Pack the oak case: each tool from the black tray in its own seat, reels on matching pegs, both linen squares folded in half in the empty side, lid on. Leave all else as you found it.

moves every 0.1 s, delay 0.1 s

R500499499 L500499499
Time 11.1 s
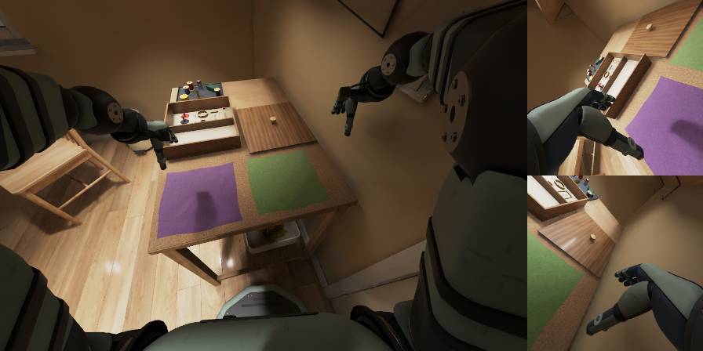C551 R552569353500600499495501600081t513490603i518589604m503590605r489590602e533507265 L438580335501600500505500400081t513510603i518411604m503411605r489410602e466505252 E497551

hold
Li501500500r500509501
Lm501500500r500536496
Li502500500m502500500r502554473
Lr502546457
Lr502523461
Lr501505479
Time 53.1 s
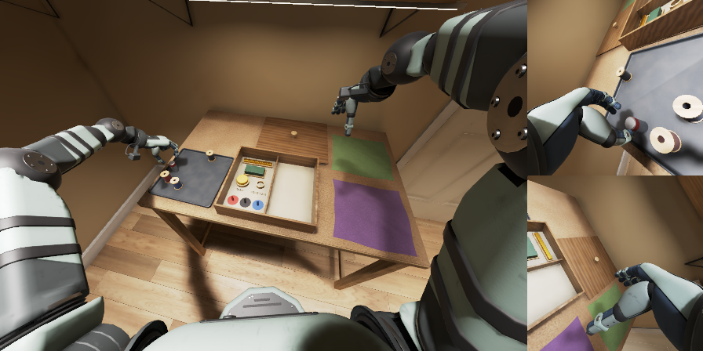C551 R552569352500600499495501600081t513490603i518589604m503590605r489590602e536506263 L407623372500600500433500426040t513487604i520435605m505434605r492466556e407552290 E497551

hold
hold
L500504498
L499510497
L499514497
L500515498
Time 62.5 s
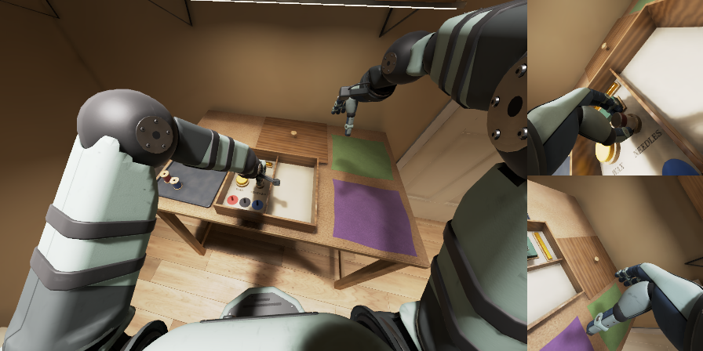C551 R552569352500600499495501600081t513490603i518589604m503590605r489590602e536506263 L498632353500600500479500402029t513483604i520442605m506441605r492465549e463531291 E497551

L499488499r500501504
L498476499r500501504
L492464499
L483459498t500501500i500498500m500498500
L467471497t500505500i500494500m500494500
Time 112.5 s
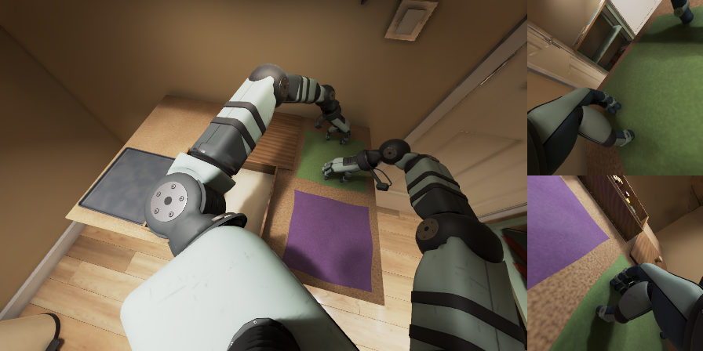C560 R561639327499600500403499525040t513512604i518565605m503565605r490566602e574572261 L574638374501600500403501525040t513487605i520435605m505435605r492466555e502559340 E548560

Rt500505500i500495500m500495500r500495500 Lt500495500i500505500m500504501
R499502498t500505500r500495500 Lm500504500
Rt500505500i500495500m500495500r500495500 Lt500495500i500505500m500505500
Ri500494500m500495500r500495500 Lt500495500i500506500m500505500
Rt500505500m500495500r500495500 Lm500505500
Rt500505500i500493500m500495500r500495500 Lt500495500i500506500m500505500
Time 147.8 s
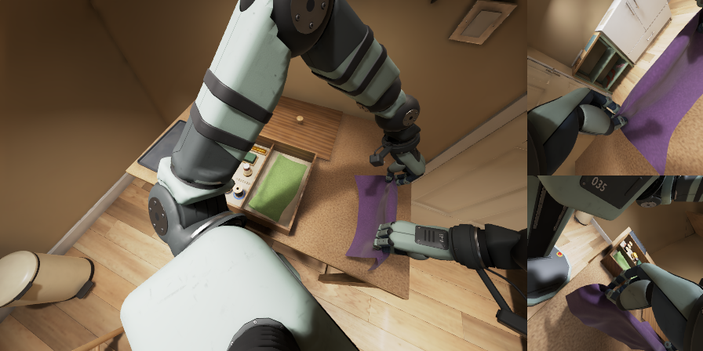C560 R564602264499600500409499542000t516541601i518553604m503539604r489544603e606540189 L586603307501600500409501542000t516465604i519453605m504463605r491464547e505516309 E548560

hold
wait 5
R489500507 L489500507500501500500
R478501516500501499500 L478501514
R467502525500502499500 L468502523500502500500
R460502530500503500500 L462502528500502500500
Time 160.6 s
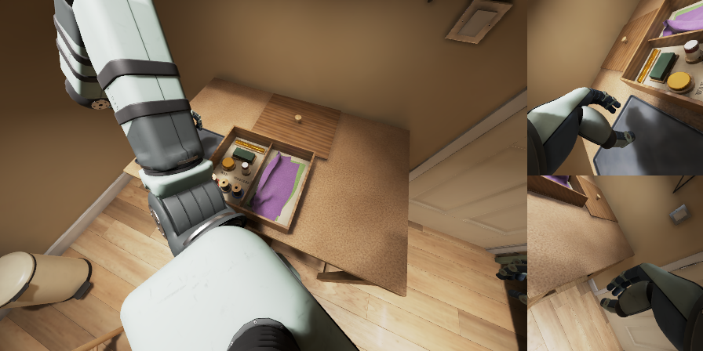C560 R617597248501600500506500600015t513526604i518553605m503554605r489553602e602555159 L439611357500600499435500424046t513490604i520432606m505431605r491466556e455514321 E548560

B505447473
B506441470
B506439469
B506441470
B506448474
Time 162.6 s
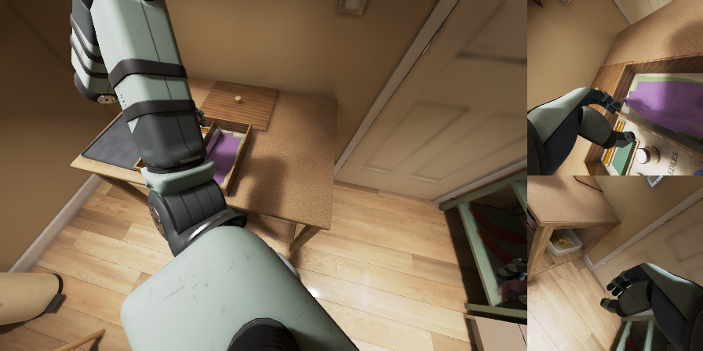C560 R616598248500600500506500600015t513526604i518553605m503554605r489553602e601555159 L441610364500600500435500424046t513490604i520432606m505431605r491466556e457516325 E548560

L520502549500499500500
L519502549
L520502550
L520502549
L521502550
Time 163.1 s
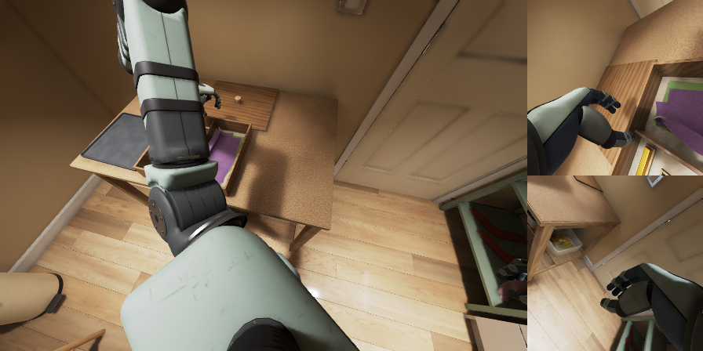C560 R616598248500600500506500600015t513526604i518553605m503554605r489553602e601555159 L452612390500600499436500423046t513490604i520432606m505431605r491466556e461522331 E548560

L520503550501499500500
L520503550
L520503550
L521504549
L520506547
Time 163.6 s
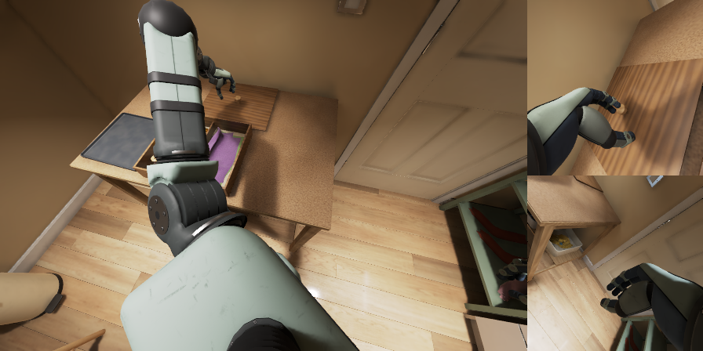C560 R616598248500600500506500600015t513526604i518553605m503553605r489553602e601555159 L463614417500600500436500423046t513490604i520432606m505431605r491466556e459534340 E548560

L515510536500499501500
L510515525
L505518513
L501518506
L500510501
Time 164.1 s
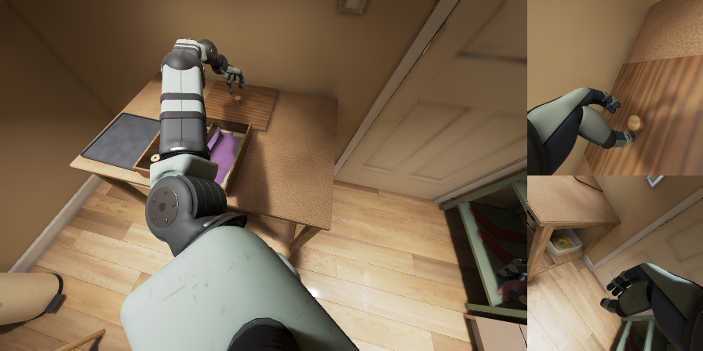C560 R616598248500600500506500600015t513526604i518553605m503554605r489553602e601555158 L469621432499600499437499422046t513490604i520432606m505431605r491466556e456556347 E548560

L500503499
hold
hold
hold
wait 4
L500488497
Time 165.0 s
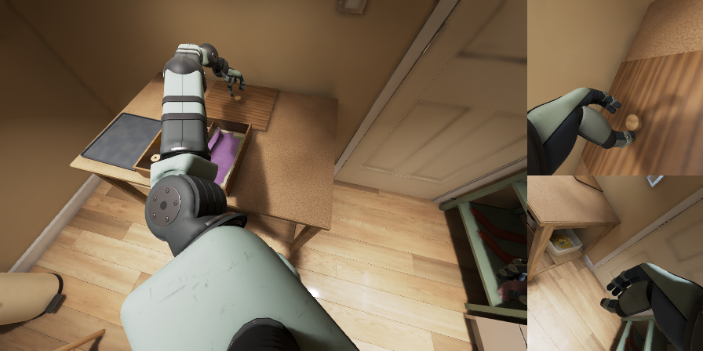C560 R616598248500600500506500600015t513526604i518553605m503554605r489553602e601555158 L469623432500600500437499422046t513490604i520432606m505431605r491466556e455559348 E548560

L499477495500501499500t500497500i500502500m500502500
L497472488500505499500i500501500m500501500
L493476480500509500500t500491499i499504499m500504499r500500499
L491483474500514500500t500499500i500502500m500502500r500501500
L491491471500517500500t500494500i500504500m500503500r500500499
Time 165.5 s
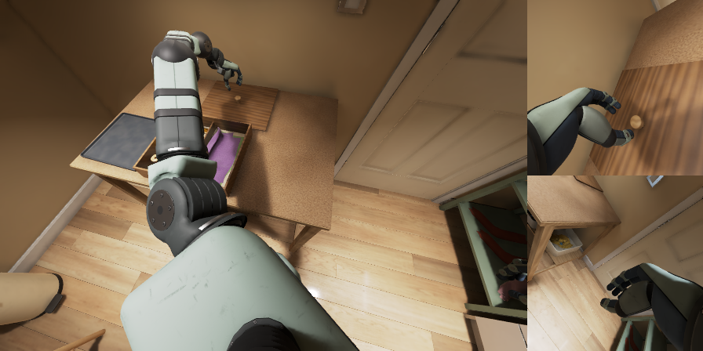C560 R616598248500600500506500600015t513526604i518553605m503554605r489553602e601555158 L467613427500600500430500428038t513485604i520434605m505434605r491466555e454550346 E548560

L490497469500518500500t500503500i500500501m500500501r500500501
L490499467500519500500
L489500465500519499500t500504500i500499500
L489500465500519499500
L489500466499519500500e489492493
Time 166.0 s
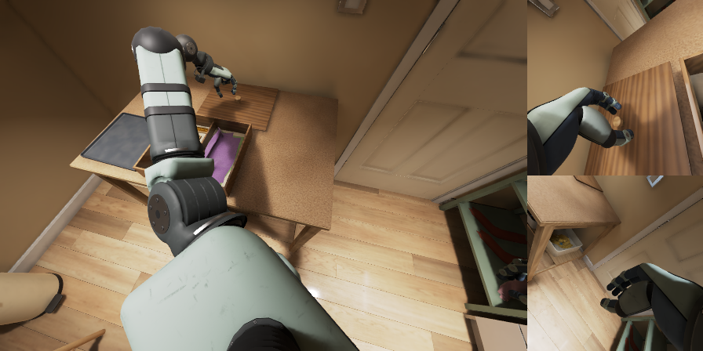C560 R616598248500600500506500600015t513526604i518553605m503554605r489553602e601555158 L462612410501600501410501456040t513487604i520435606m505434606r491466556e450544342 E548560

L489500466499519500500e487490491
L489500466500519500500e487490491
L489500466500519500500e489490491
L490499466499519500500e490490491
L489500465499519500500e491490491
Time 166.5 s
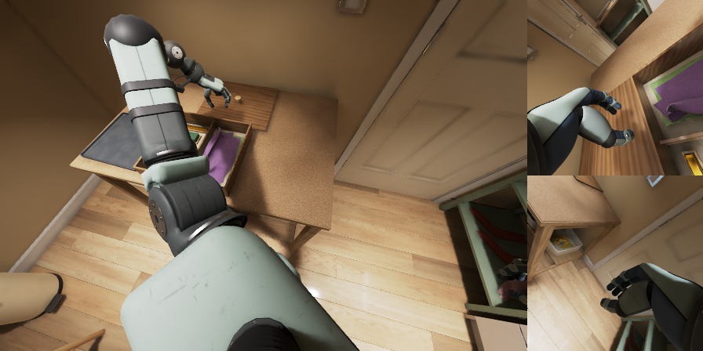C560 R616598248500600500506500600015t513526604i518553605m503554605r489553602e601555159 L456612391501600500400501493040t513487604i520435606m505434606r491466556e443538337 E548560

L489500466500518500500e493491493
L490500467500518500500e496490492
L491500471500516500500e497492494
L492500476499513500500
L496499487499507500500
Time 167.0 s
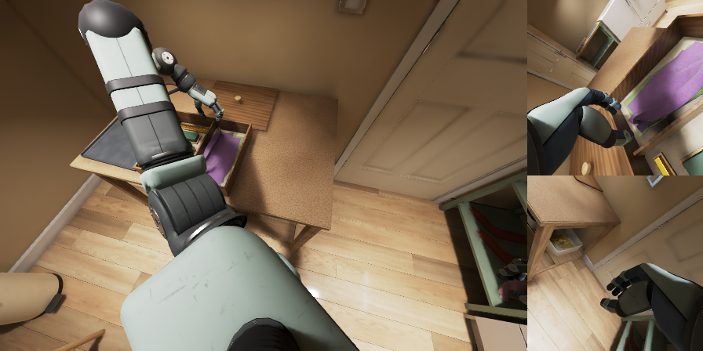C560 R616598248500600500506500600015t513526604i518553605m503554605r489553602e601555159 L451612377501600500402501520040t513487604i520435606m505434606r491466556e441533334 E548560

hold
hold
hold
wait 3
Lt504498501i500496500m500499500
Lt524487499i501482498m500490501r500501505
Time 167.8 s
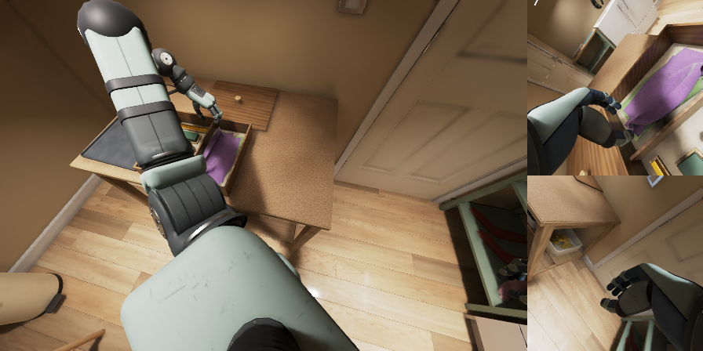C560 R616598248500600500506500600015t513526604i518553605m503553605r489553602e601555159 L451612375501600499403501524040t513487604i520434606m505434606r491466556e441533333 E548560

Lt541468489i502466492m500470500r499494526
Lt542451474i502454480m499452491r496460544
Lt520442463i501463479m498450481r494423529
Lt497452465m498465480r495421504
Lt487470479i500490491m499483487
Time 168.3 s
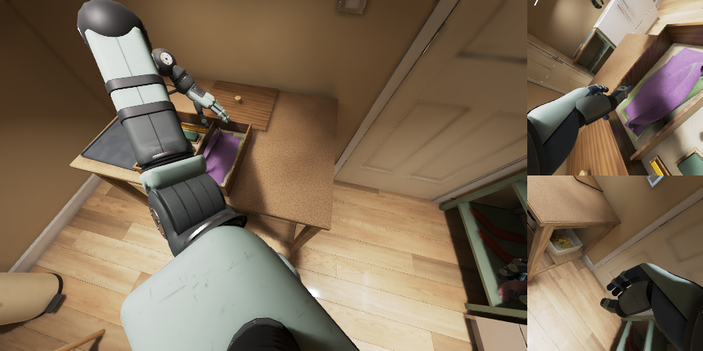C560 R616598248500600500506500600015t513526604i518553605m503554605r489553602e601555159 L451612375501600499403501524037t562434577i522386587m504382596r487416602e441533333 E548560

Lt490489493i501497497m500496496
Lt495501504i501505505m500521514r501504503
Lt493509511i502514513m500568515r503545515
Lt486515514i502519515m501590482r505580493
Lt481516512i501521514m501570452r505575460
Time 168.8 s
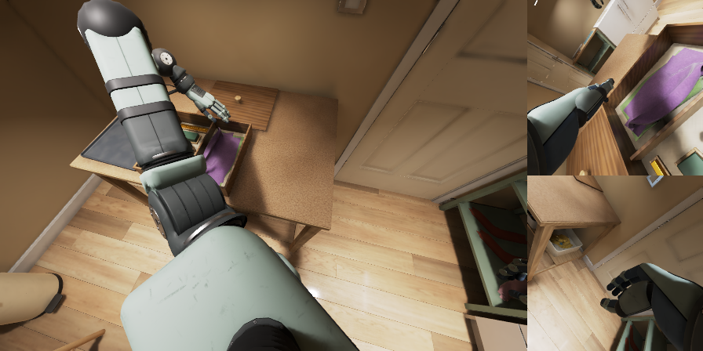C560 R616598248500600500506500600015t513526604i518553605m503554605r489553602e601555159 L451612375501600499403501524000t543422574i524392593m504435603r489426601e441533333 E548560

Lt484512506i500514508r503544451
Lt490506501i500508504r501511468
Lt497502500i500504502m500500493r501500490
Lt499502500r500499495
L500500498501497500500r500499496
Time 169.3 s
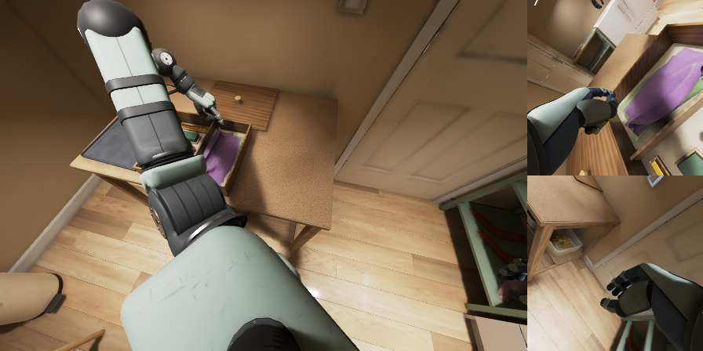C560 R616598248500600500506500600015t513526604i518553605m503553605r489553602e601555159 L451612375501600499403501524000t528433579i524407602m504466554r492469553e441533333 E548560

L502500496502492501500
L503500495503487502500
L504499495503483503500
L504499495503481503500
L504500495504481503500
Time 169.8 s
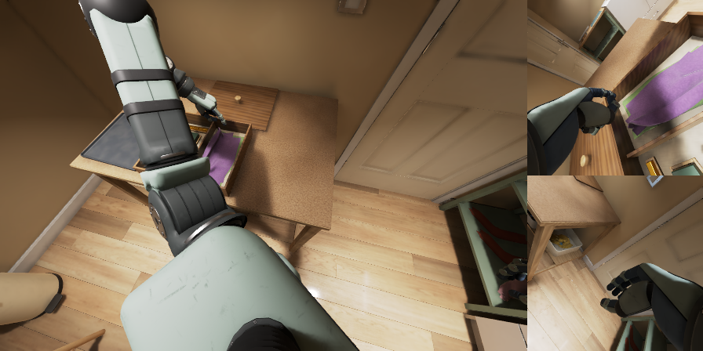C560 R616598248500600500506500600015t513526604i518553605m503554605r489553602e601555159 L452613374497600503400497504000t527435579i524408602m504466554r492469550e448527332 E548560

L505500495504481503500
L505500495504481503500
L505500495503481503500
L504500495503481503500
L504500495503481503500
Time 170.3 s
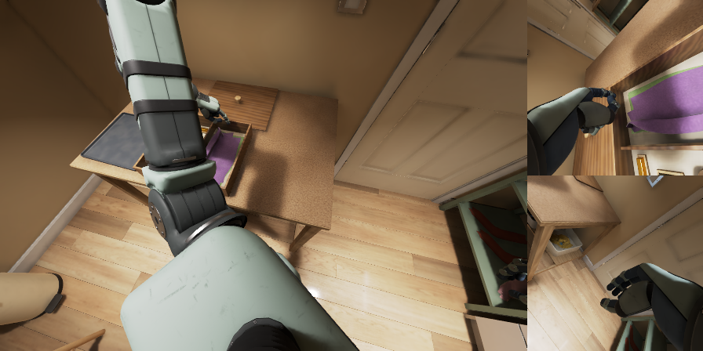C560 R616598248500600500506500600015t513526604i518553605m503554605r489553602e601555159 L455613372490599507405493469000t527435579i524408602m504466554r492469550e459519328 E548560

L505500495503481503500
L505500495504481503500
L505500495504481504500
L504500495503481504500
L504500496503482503500
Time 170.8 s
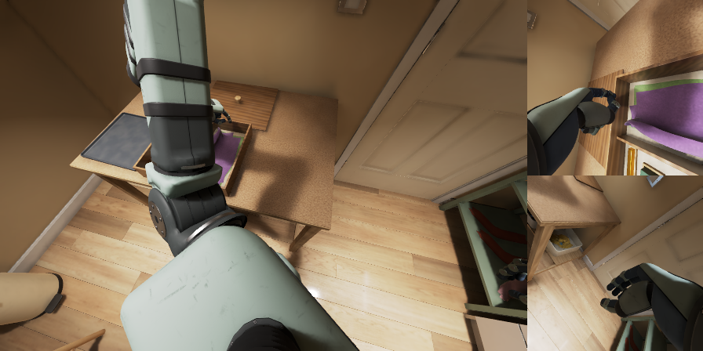C560 R616598248500600500506500600015t513526604i518553605m503554605r489553602e601555159 L457613370481598508422490438000t527435579i524408602m504466554r492469550e471514323 E548560

L504501496503481503500
L504501496504481503500
L504500496504481503500
L504500496503481503500
L504501496503482503500
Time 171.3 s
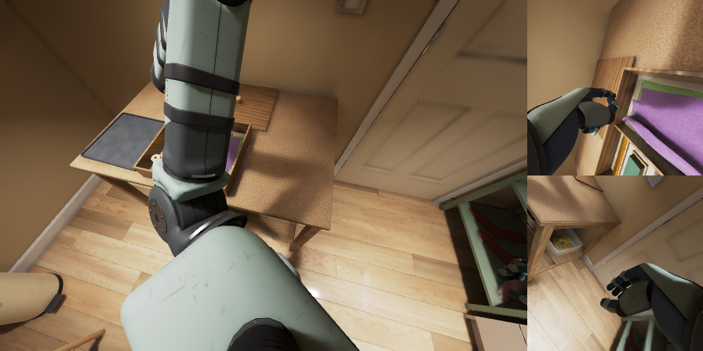C560 R616598248500600500506500600015t513526604i518553605m503553605r489553602e600555159 L459614368473596506449492414000t527435579i524408602m504466554r492469550e486512318 E548560

L504501497504481503500
L503502497504481503500
L503502498503481503500
L502505499503484503500
L502511500502488502500
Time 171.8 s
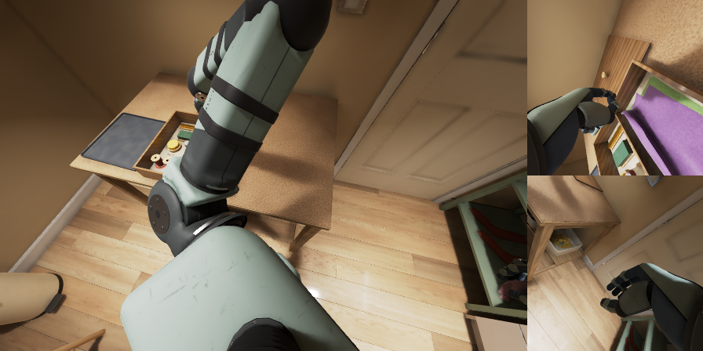C560 R616598248500600500506500600015t513526604i518553605m503554605r489553602e600555159 L461615367467594502481495402000t527435579i524408602m504466554r492469550e506519312 E548560

L501518502501493501500
L500522505
L498523505
L498521504
L498518502
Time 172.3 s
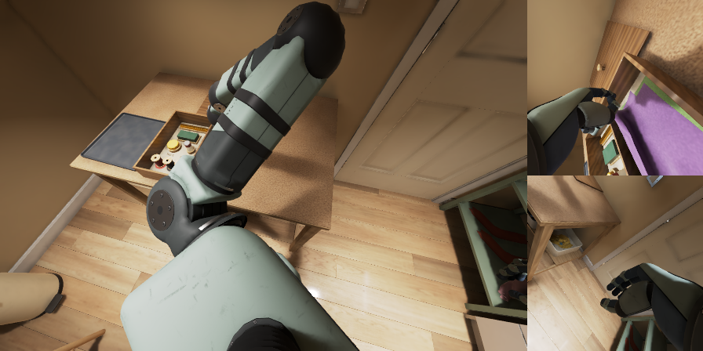C560 R616598248500600500506500600015t513526604i518553605m503554605r489553602e600555159 L462626368465594500489496401000t527435579i524408602m504466554r492469550e514531317 E548560

L499516501
L499513500
hold
L499501500
hold
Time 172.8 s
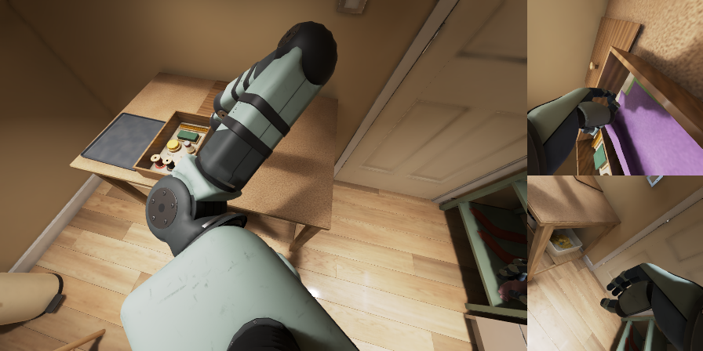C560 R616598248500600500506500600015t513526604i518553605m503553605r489553602e600555159 L461631369465594500489496401000t527435579i524408602m504466554r492469550e515535320 E548560

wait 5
L499500500
L498500501
hold
hold
hold
L500501500
L501503500
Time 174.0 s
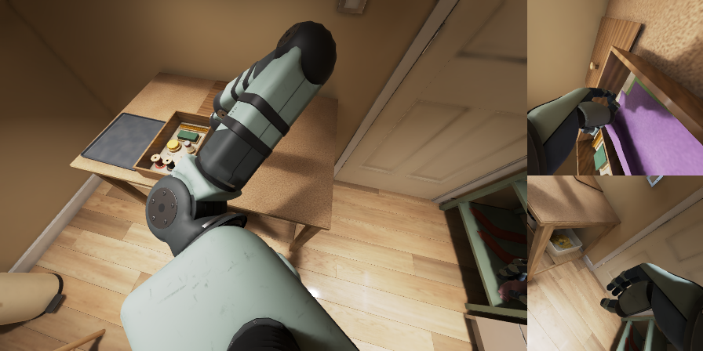C560 R616598248500600500506500600015t513526604i518553605m503554605r489553602e600555159 L461631369465594500489496401000t527435579i524408602m504466554r492469550e515535321 E548560

L501505501
L502505501
L501505501501499499500
L501505501
L500505501
